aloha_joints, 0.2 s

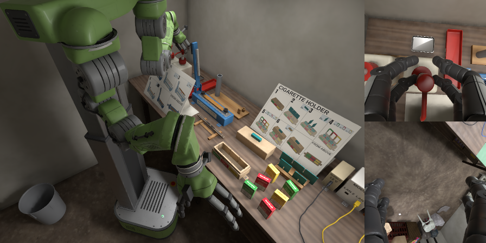R joints 30 -35 89 79 127 139 106, 438 -405 360, 37 -21 -90, 91 -12 40, 126, tips 18 -74 147, 18 74 147, -18 74 147, -18 -74 147. L joints 98 -13 73 59 159 120 -170, 99 697 283, 29 37 -88, 79 -61 0, 21, tips 19 19 147, 18 -18 147, -18 -19 147, -18 19 147. Torso joints 824. Base. Camera 434 -629 898, -19 70 -69, 97 25 -1
[1.706, -0.235, 1.267, 1.035, 2.771, 2.103, -2.974, 0.17, 0.019, 0.019, 0.147, 0.018, -0.018, 0.147, -0.018, -0.019, 0.147, -0.018, 0.019, 0.147, 0.528, -0.611, 1.557, 1.385, 2.216, 2.424, 1.857, 1.00, 0.018, -0.074, 0.147, 0.018, 0.074, 0.147, -0.018, 0.074, 0.147, -0.018, -0.074, 0.147, 0.824, 0.000, 0.000, 0.000]

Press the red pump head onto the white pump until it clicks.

[1.716, -0.206, 1.243, 1.007, 2.782, 2.092, -2.979, 0.17, 0.018, 0.019, 0.147, 0.018, -0.018, 0.147, -0.018, -0.008, 0.144, -0.018, 0.010, 0.144, 0.528, -0.611, 1.557, 1.386, 2.216, 2.424, 1.857, 1.00, 0.018, -0.074, 0.147, 0.018, 0.074, 0.147, -0.018, 0.074, 0.147, -0.018, -0.074, 0.147, 0.824, 0.000, 0.000, 0.000]
